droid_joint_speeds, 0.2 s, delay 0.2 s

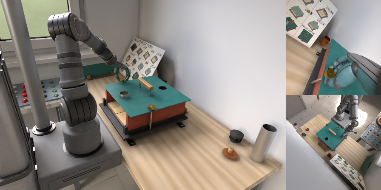R joints -96 16 -40 109 -34 53 96, 358 302 163, 3 1 -100, 94 -33 3, 20, tips 13 22 104, 19 55 105, 3 54 105. Torso joints 515. Base. Camera -42 -590 601, 45 75 -48, 87 -50 4

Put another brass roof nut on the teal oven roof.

[0.00, 0.00, 0.00, 0.00, 0.00, 0.00, 0.00, 0.72, -0.022, -0.127, 0.043, 0.009, 0.099, 0.034, -0.002, 0.043, 0.015, 0.000, 0.000, 0.000, 0.00]
